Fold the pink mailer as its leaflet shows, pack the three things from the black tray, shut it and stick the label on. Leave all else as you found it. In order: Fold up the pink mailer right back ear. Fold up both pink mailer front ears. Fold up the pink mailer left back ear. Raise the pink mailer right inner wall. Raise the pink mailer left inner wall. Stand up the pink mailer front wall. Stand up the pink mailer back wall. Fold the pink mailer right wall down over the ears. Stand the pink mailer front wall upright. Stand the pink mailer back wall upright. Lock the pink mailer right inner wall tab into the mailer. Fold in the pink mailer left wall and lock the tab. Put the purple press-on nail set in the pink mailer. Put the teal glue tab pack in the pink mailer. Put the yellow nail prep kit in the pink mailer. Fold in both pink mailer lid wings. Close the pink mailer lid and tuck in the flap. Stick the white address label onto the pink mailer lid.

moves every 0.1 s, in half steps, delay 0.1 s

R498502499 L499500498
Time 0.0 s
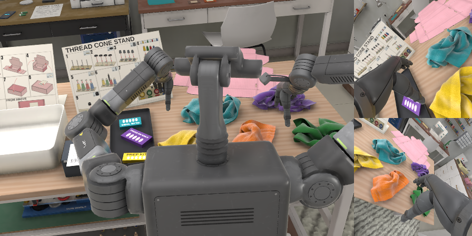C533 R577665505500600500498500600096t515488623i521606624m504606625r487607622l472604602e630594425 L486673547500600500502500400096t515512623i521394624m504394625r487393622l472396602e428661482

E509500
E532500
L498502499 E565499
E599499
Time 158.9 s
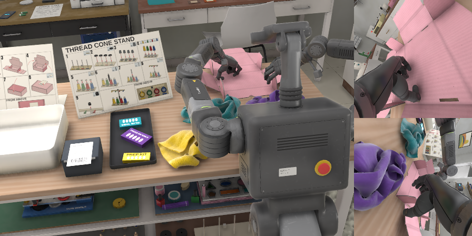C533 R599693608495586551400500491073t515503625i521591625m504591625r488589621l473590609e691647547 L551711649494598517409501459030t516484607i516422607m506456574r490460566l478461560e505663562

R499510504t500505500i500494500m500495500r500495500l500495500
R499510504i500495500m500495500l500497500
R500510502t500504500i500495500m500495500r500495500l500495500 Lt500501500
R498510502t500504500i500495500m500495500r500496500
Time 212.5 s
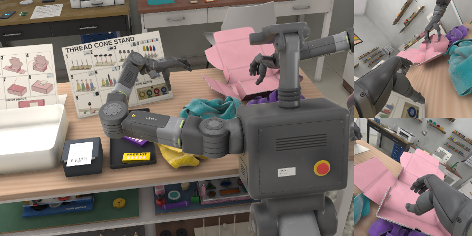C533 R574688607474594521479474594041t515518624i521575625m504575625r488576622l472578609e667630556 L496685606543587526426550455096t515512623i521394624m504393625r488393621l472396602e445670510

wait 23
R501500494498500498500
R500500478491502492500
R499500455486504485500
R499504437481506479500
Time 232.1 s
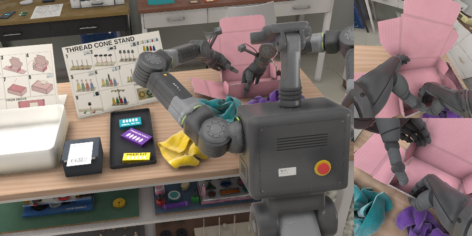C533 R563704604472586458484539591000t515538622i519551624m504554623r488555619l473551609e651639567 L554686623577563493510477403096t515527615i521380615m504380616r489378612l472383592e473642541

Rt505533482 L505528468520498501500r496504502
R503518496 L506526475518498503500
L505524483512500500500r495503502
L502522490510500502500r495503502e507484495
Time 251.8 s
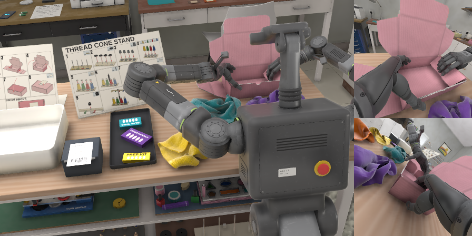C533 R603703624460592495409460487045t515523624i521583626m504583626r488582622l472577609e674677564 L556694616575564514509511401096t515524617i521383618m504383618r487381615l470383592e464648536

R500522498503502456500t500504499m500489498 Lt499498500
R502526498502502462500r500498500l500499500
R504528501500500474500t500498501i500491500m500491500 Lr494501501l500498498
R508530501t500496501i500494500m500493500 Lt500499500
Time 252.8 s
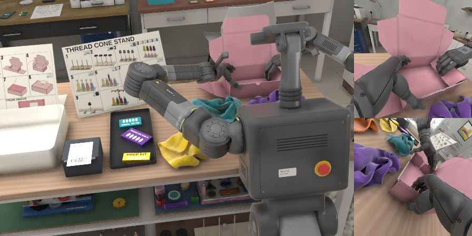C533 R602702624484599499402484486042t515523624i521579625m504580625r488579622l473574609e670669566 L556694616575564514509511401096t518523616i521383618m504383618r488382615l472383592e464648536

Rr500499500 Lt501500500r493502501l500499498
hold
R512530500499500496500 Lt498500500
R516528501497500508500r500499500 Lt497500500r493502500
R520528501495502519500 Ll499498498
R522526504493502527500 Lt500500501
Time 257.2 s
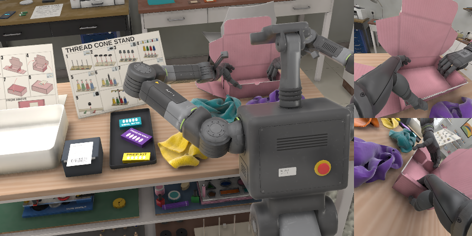C533 R603705625487599498402486487004t516541621i521560624m504560624r488568621l473569609e671670566 L556694616575565515510511401096t520524616i521383618m504383618r487381615l470382591e464648535

R510500502496500536500t502523489i499484494m501489496
R510502500496500536500t502524488i500483493m501488495r500498500l500498500
R510502500496500538500t502525487i499482493 Lr495503501
R508500499
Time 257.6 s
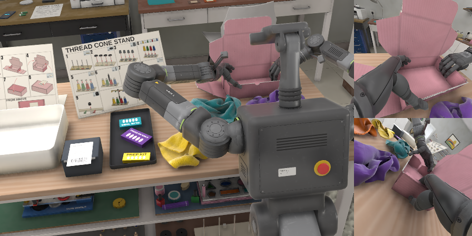C533 R604705625467594495407466487004t516540621i521559624m504559625r488565620l473569609e674676564 L556694616575564515510511401096t521524616i521383618m504383618r488382615l471382592e464648535

R504500501499500506500t503529486i499485495r500498500
R498500500502502488500 Lr493502500
R494500499501502480500
R490502496502500474500t503530485r500498500 Lr493501500l500498498
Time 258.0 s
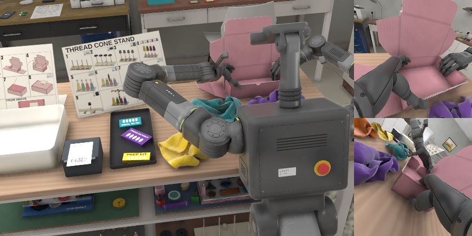C533 R604705625467594496407466487004t516539622i520558624m505558625r488563620l472568609e674676564 L556694616575564514510511401096t521524616i521383618m504383618r488384615l472383592e464648535

R487502496503500470500m500489494l500499500e478460512
R489504496505500472500t503528485m500488494r500498500l500498500 Lr493500501
Lr493500501
Ll501500499
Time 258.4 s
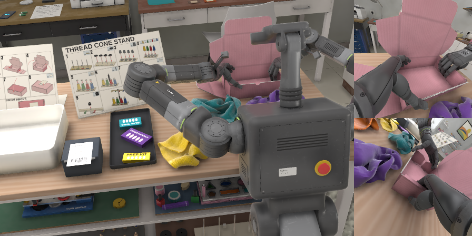C533 R604705624486599498402485487003t516540622i520558624m504558625r488561620l473566609e671669566 L556694616575565514510511401096t521524616i521383618m504383618r487383615l471381591e464648535

Rt503529484r500498500l500498500
Ll501501500
R496504499500500498500
R498504500501500494500
R498504498502500490500i500486494r500498500l500498500 Lt497502500i500497498m500497498r494498498l500497496
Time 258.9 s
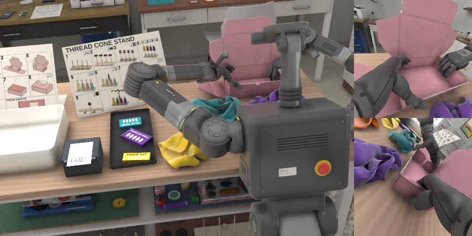C533 R603705624488599498402488487003t516540622i520558624m504558625r488560620l473563609e671669566 L556694616575565515510511401096t521524616i521383618m504383618r487382615l471382592e464648535

R496506497502500486500 L498506502t497504499i500496497m500496497r494497497l500496496
R496508497503500484500 L498500500t497504499m500497498r494496497l499496495
R496508497502500486500 L496488497t498503499r494497498l500497496
Rt502529484i499487495m501488493r500497499l500499500 L497474493t497500500l500498497
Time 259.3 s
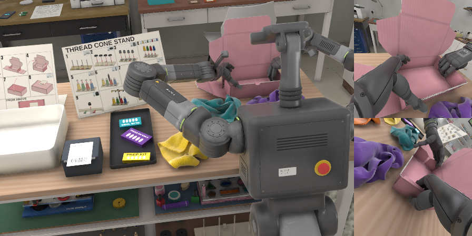C533 R603705624496600500401496486003t516540622i521558624m504558624r488559621l473562609e669667567 L556693616575565514510510401096t518528615i521380615m504379616r485378612l469379588e464648535

L502452490500500502500t497499500r497499499l500497496
R502508498 L508438487502500511500r497499499l501497496
L517448485504502523500t500499499r501500500l501499499e532430489
L523468484506502534500r503501501l502501501e533446497
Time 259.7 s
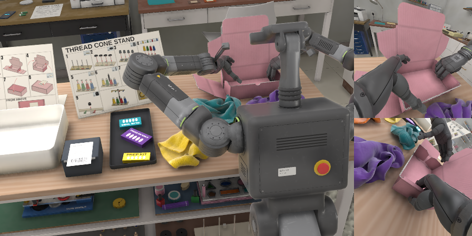C533 R603705624497600500401497486003t515539622i521558624m505558624r487559621l473561609e669666567 L556684614573567514510510401096t515528615i521379615m504379616r482377611l469379588e466639532

L525484484508504538500l502502502e537462508
L527486486509504540500r503501501l501503503e537466510
L527488484509504540500r503500500l501502502e543462509
L527488484509504540500e545466512
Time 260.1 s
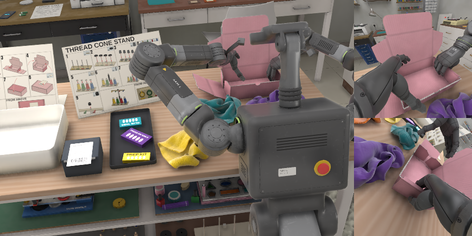C533 R603705624497600500401497486003t515539622i521558624m505558624r487559621l473561609e669666567 L560680612553583517504517402096t514527614i521379615m504379616r486378612l471381590e472630533

L527490484507504540500e544470514
L527490486507504540500
L527490486507504540500
L527490484509502540500e558466508
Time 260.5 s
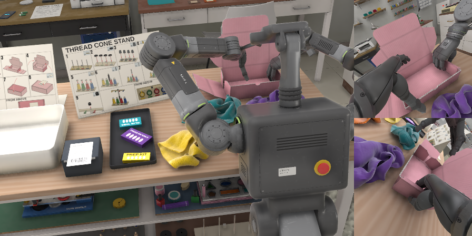C533 R603705624497600500401497486003t515540622i521558624m505558624r487559621l473561609e669666567 L564678609530593521495523403096t514527614i521379615m504379616r487378612l471382591e481624535

L527490484509502540500e555478513
L525492486508504536500
L516496491504504523500
L505500495502502511500
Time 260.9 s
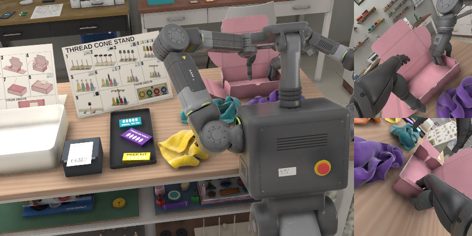C533 R603705624497600500401497486003t515540622i521558624m505558624r487559621l473561609e669666567 L569676607506597525487526404096t514527614i521379615m504379616r488378612l472382591e492618537

Ri500488496m500487493l500499500
hold
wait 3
L496502497
hold
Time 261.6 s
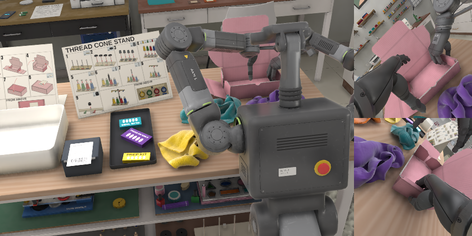C533 R603705624497600500401497486003t516540622i522558624m504558624r487559621l473560609e669666567 L569676607503597526486526405096t514527614i521379615m504379616r488378612l472382591e494617537

hold
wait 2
Lt501499501i500502502
Rt502528485m501486492r501496499l500499500 Lt503495504i500507505m500504503r500503502l500501501
Lt499489507i500514509m500509507r500507505l500505504
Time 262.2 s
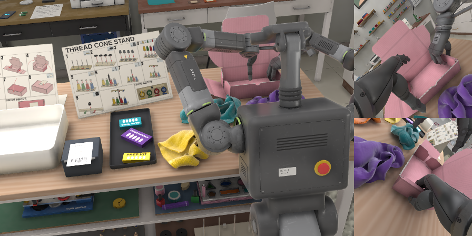C533 R603705624497600500401497486003t516540622i522558624m504558624r487559621l473560609e669666567 L568676606504597526486526404096t515527614i521380616m504379616r488378612l472382591e493617537

Lt499487507i500515508m500511507r500510507l500509508
Lt502490505i500509504m500511506l499507506
Li500503502r500509505l501510507
Lt502498501l501507505
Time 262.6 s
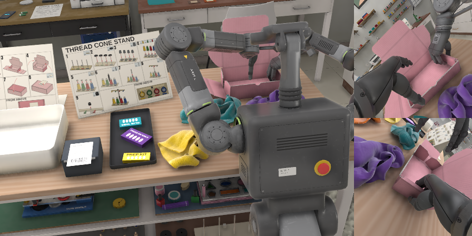C533 R603705625497600500401497486003t516539622i522558624m505558624r488558621l473559609e669666567 L568676606504597526486526404096t516514622i521395624m504391624r488388619l471390599e493617537

Lt498499501
hold
hold
L507502497t499497501i500503501m500503500r500503500l500501501
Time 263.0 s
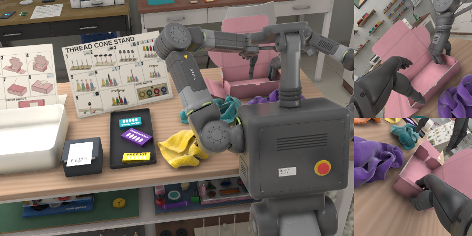C533 R603705625497600500401497486003t516539622i522558624m505558624r488558621l473559609e669666567 L568676606504597526486526404096t515513623i521394624m504393625r488393622l472396602e493617537

L514504498t500495501i500505501m500504500l500502501
Ri499489496l501499500 L520506499i500506502m500502501r500505500l500503502
L520506499500498500500t500488503i500510502m500504501r500506500l500504502
L520506499t500497500i500503500m500505500r500504500l500501501
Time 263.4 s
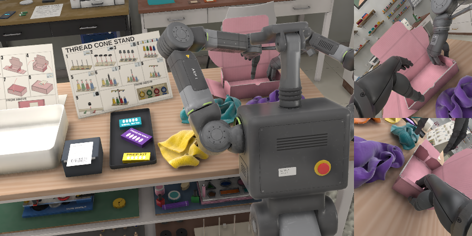C533 R603705625497600500401497486003t516539622i522558624m505558624r488558621l473559609e669666567 L571676607503597526486526404094t515507624i521399625m504396625r488397622l472399604e495617538

L519506497t500491502i500504501m500503500r500505500l500504502
L519506497t500503499i500498499r500502500l500499500
L518504499t500499499i500503500m500505500r500505500l500503502
L518504499t500501499i500502499m500505500r500504500l500504502
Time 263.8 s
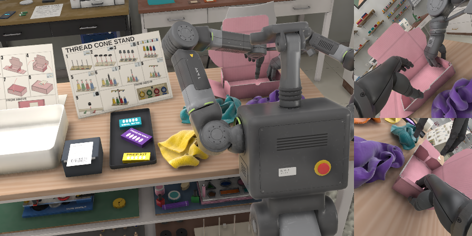C533 R603705625497600500401497486003t516539622i522558624m505558624r488558621l474559609e669666567 L575677606503597526487526404085t515502625i521404626m504400626r488403622l472401605e499617539

L518506499t500498499i500503500r500505500l500503502
Rm500485491r500496498 L518506499t500497500i500504500m500505500r500505500l500504502
L518506499t500496500i500504500m500505500r500505500l500505502
L519506497t500496500i500504500m500505500r500505500e512512514
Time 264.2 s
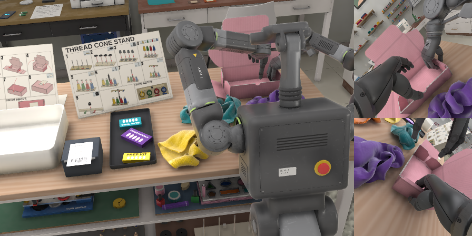C533 R603705625497600500401497486003t516539622i522558624m506558623r488558621l474559609e669666567 L579678607503597526487526404077t515500625i521408626m504407625r488409622l472407608e503617541

L519504497t500496500i500504500m500505500r500505500l500504501e509518518
Rt502528485l499499500 L518506499t500496500i500504500m500505500r500504500l500504500
L518506499t500496500i500504500m500505500r500505500l500504500
L518506499t500496500i500504500m500505500l500504500
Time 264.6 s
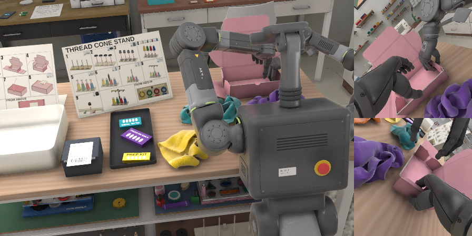C533 R603705625497600500401497486003t516539622i522558624m507557623r488558620l473559609e669666567 L583679607503597526487526404067t515495625i521413626m504413625r488414621l472413609e505620544

Ri499490496l501498499 L518504499t500494500i500504500m500505500r500505500l500505500
L518504499t500496500i500504500m500505500r500504500
L519506497t500494500i500504500m500505500r500505500l500505500
L518506499500498500500i500505500m500505500r500504500
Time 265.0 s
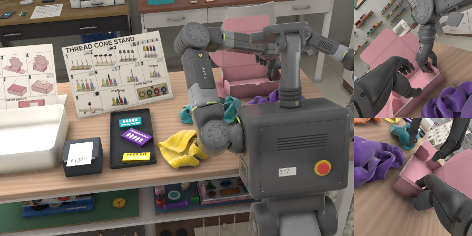C533 R603705625497600500401497486003t516539622i522558624m507557623r488558620l474558609e669666567 L587679607503597526487526404056t515490625i521418626m504419625r488420622l472419609e509620545

Ri499490497l501500500 L518506499t500494500i500505500m500505500r500505500l500505500
L520506499i500505500m500505500r500504500
L521508497t500494500i500505500m500505500r500505500l500505500
L527512498498500500500i500505500m500505500r500505500l500504500e527504507
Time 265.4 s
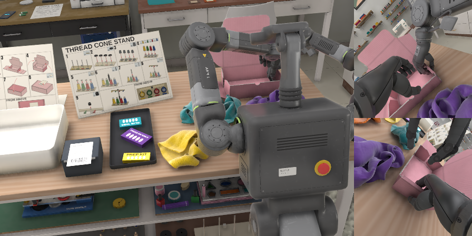C533 R603705625497600500401497486003t516539622i521558624m507557623r488558620l474558609e669666567 L591680607503597526488526404044t515484625i521424626m504425625r488425622l472424609e513621546

L530518501496500499500t500496500i500506500m500504500e533506508
L538530502492500501500t500495500
L538536504490500500500t500492498i500504499m500502499e538532525
L526526502492500501500t500498500i500501500m500501500e523528520
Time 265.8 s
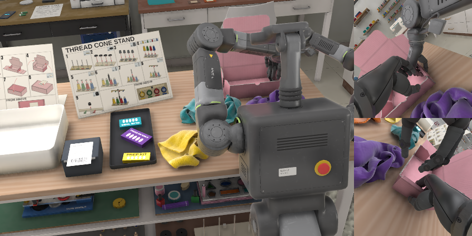C533 R603705625497600500401497486003t516539622i521558624m507557623r488558620l474558609e669666567 L598685607502598522488522403033t515478625i521430626m504430625r488430622l472427609e519623548

L510512502t499500500e509514510
Le502504502
Lm500499500
hold
L498504498
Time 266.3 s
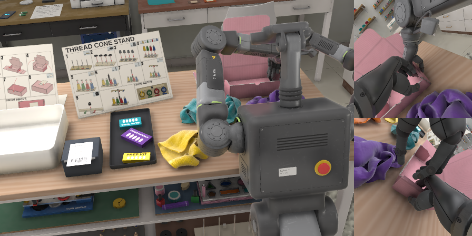C533 R603705625497600500401497486003t517539622i521558624m507557623r488558620l474558609e669666567 L601687608502598519488519403031t515476624i520430626m504431625r488430622l472427609e522626551

L501512496500502500500m500498500e497512508
L503516496500504500500e493524515
L503516496e493528517
L500514498m500499501
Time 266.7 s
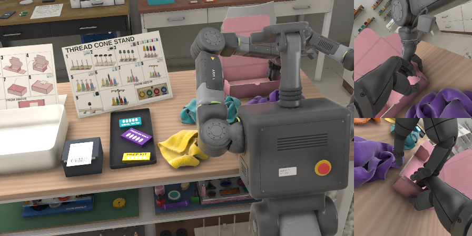C533 R603705625497600500401497486003t517539622i521558624m507557623r488558620l474558609e669666567 L601689608502598519486519403031t515476624i520430626m504430625r488430622l472427609e522628552

L498514498
hold
Rt501528486r501496498l501500500
L498510500i501500500
hold
Rl498500500
